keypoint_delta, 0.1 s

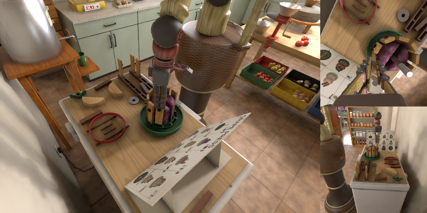R 29 468 456, 0 100 1, 23 -1 97, 11. Base. Camera 674, 4 73 68, 100 -6 0

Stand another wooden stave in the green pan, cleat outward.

R498511503506499507501500487 B500500500
